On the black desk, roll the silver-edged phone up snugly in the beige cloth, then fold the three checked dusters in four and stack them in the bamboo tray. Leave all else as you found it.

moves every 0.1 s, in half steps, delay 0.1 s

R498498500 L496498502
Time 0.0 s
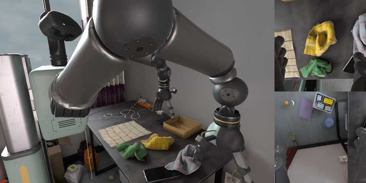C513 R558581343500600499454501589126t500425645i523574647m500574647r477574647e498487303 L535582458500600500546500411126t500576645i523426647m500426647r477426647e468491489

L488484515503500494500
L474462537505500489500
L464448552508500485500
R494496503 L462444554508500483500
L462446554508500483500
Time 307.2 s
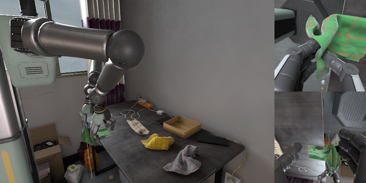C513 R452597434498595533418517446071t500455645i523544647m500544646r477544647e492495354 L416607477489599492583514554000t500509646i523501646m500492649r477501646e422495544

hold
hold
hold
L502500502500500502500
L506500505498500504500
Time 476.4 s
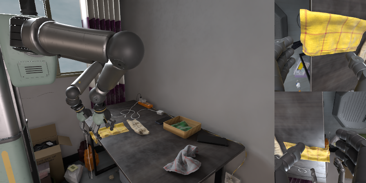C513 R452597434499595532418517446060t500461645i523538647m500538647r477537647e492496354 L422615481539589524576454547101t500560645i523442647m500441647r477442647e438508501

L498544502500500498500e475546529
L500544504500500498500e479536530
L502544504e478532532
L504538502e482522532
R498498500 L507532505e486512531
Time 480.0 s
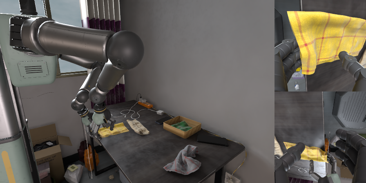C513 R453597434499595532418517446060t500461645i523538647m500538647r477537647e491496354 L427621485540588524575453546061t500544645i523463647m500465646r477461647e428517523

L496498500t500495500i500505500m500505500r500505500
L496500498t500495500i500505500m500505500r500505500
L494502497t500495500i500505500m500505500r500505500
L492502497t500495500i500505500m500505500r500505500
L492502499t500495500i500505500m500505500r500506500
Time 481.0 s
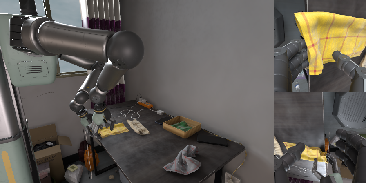C513 R453597434499595532418517446060t500461645i523538647m500538647r477537647e491496354 L425622484540588524575453546034t500532645i523477647m500479646r477476647e428519521

L492502497t500495500i500506500m500505500r500506500
L492502497t500495500i500506500m500505500r500506500
L494502497t500495500i500506500m500505500r500506500
L494502497t500495500i500506500m500505500r500506500
L492500497t500495500i500506500m500505500r500506500
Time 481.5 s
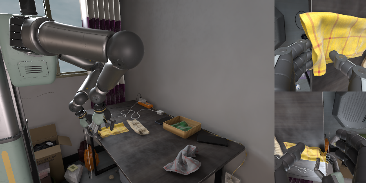C513 R453597434499595532418517446060t500461645i523538647m500538647r477537647e491496354 L424623483540588524575453546021t500525645i523486647m500486647r477484647e427521520

L492500499t500495500i500506500m500505500r500506500
L492502497t500495500i500506500m500505500r500506500
L492502497t500495500i500506500m500505500r500506500
L492502497t500495500i500506499m500505500r500507499
Lt500495500i500506499m500505500r500507499
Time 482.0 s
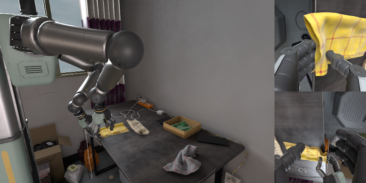C513 R453597434499595532418517446060t500461645i523538647m500538647r477537647e491496354 L423624482540588524575453546007t500518645i523494647m500493647r477493647e427522519

Lt500495500i500506500m500505500r500506500
L496498500t500495500m500505500r500505500
Lt500495500
Lt500494500
Lt500493500
Lt500495499
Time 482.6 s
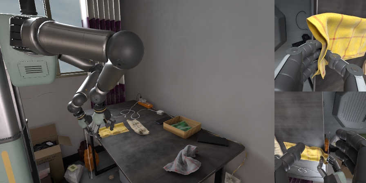C513 R453597434499595532418517446060t500461645i523538647m500538647r477537647e491496354 L422624482540588524575453546000t500513647i523500647m500495648r477500647e427523519

Lt500494497i500502499m500506498r500502499
Lt500491495i500503498m500508496r500504498
hold
Lt500491496
hold
Lm500509497
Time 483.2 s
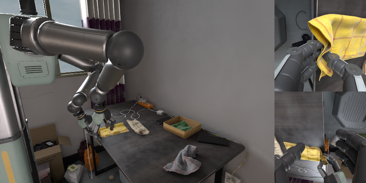C513 R453597434499595532418517446060t500461645i523538647m500538647r477537647e491496354 L422624482540588524575453546000t500512645i523502645m500494648r477503645e427523519

hold
L496498500
L496494500
L494490497498500502500
L492486497498500504500
L490482497497500506500e509482505
L489478495497500506500e516476500
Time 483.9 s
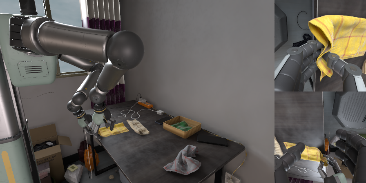C513 R453597434499595532418517446060t500461645i523538647m500538647r477537647e492496354 L421622482538590523576456547000t500512645i523502645m500494649r477503645e428521519

L487476494495500507500e519464496
L485474492495500507500e525458493
L487472492495500509500e525450489
L487472492495500509500e521454496
L485474494495500509500e509466511
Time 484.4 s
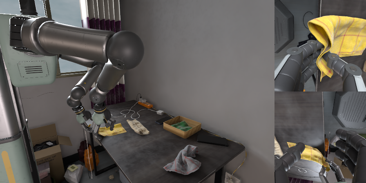C513 R453597434499595532418517446060t500461645i523538647m500538647r477537647e492496354 L419615480531593519579463548000t500512645i523502645m500494649r477503645e434510517

L483474494495500509500
L485474492495500509500
L485476492495500509500
L485474492493500509500
L485474492493500509500
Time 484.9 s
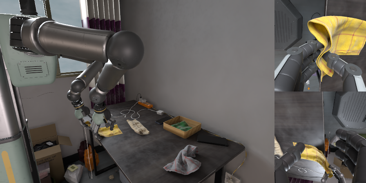C513 R453597434499595532418517446060t500461645i523538647m500538647r477537647e492496354 L415608478523596514582473550000t500512645i523502645m500494649r477503645e434504522

L485474494495500509500
L485474494495500509500
L483478492495500509500
L479484490495500509500
L475492489495500507500i500501500
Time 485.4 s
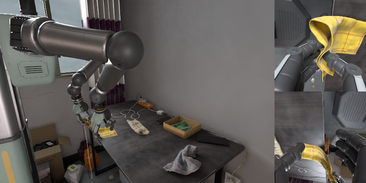C513 R453597434499595532418517446060t500461645i523538647m500538647r477537647e492496354 L410602475514599509584484551000t500512645i523502645m500494649r477503645e433499526

L477502489495500507500
L483512492495500509500
L492518497493500511500e471514543
L500520502493500509500e466516552
L505516507493500507500
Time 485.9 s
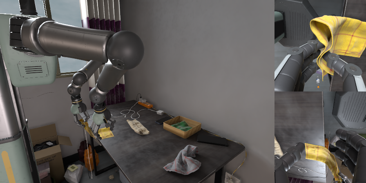C513 R453597434499595532418517446060t500461645i523538647m500538647r477537647e492496354 L407605473505600503585494552000t500512645i523503646m500494649r477503645e428503533

L507510507495500507500
L507506505
L504502502498500502500
hold
hold
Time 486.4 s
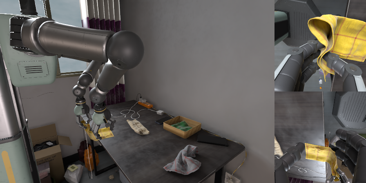C513 R453597434499595532418517446060t500461645i523538647m500538647r477537647e492496354 L409607474500600500585500552000t500512645i523503646m500494649r477503645e424503538

L498500502
hold
hold
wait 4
L494496499
L492492497502502498500
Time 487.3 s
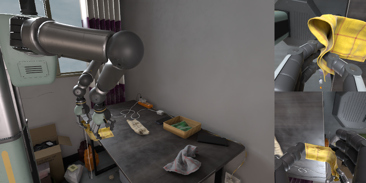C513 R453597434499595532418517446060t500461645i523538647m500538647r477537647e492496354 L408607474500600500585500552000t500512645i523503646m500494649r477503645e424503538

L491490495505502494500
L487488492505502494500
L481488490505502494500
L479490488505504493500
L485500492500504498500
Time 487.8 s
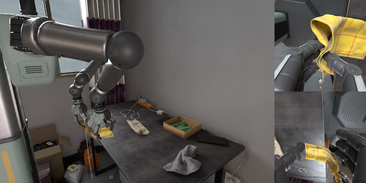C513 R453597434499595532418517446060t500461645i523538647m500538647r477537647e492496354 L405604472505600504586494550000t500512645i523503646m500494649r477503645e430504530

L494510497497504506500
L509514507495504509500
L521512510492504513500
L527508513492504513500
L529502513492504513500
